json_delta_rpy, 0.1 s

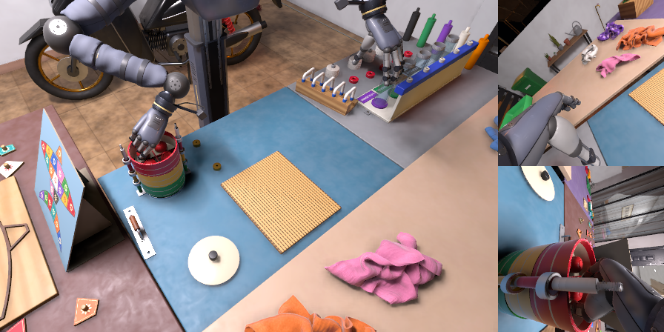R 361 -479 141, -34 -46 -82, 76 -65 5, 21, tips 15 21 124, 15 70 126, 6 44 66, -10 41 60, -21 41 54. L 630 126 343, 0 0 -100, -100 0 0, 96, tips 15 12 123, 21 -106 124, 4 -106 125, -13 -107 122, -28 -104 102. Base. Camera 1056 -576 818, -53 37 -76, 56 83 1

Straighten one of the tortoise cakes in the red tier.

{"right": {"position": {"x": 0.0, "y": -0.1, "z": 9.8}, "grip": 0.29, "thumb": {"thumb_x": 0.0, "thumb_y": -3.3, "thumb_z": 0.0}, "index": {"index_x": 0.0, "index_y": 3.8, "index_z": 0.0}, "ring": {"ring_x": 0.0, "ring_y": 0.0, "ring_z": 1.1}}}
